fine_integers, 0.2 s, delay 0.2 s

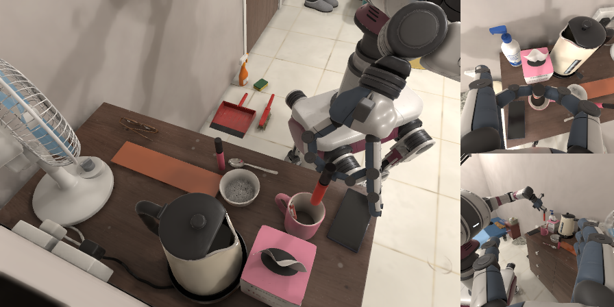R 513 -203 409, -5 100 -7, 100 5 4, 126, tips 0 -75 145, 23 74 147, 0 74 147, -23 74 147. L 551 448 263, 60 35 -72, 50 -86 -1, 12, tips 0 18 128, 23 -84 143, 0 -12 130, -23 -85 143. Camera 764 627 676, -17 -56 -81, -93 35 -5
51254,-20325,40910,-11994,-13170,-11699,12610,0,-7529,14510,2303,7362,14675,0,7362,14675,-2303,7362,14675,55065,44780,26292,-26491,-7113,-10608,1230,0,1757,12849,2303,-8420,14300,0,-1244,13044,-2303,-8469,14271

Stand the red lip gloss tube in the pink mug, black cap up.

51218,-20342,40927,-11992,-13166,-11700,12610,0,-7528,14510,2303,7361,14675,0,7360,14675,-2303,7361,14675,55028,44791,24735,-26401,-6873,-10644,0,0,707,12299,2303,-8938,13950,0,507,11844,-2303,-8986,13920
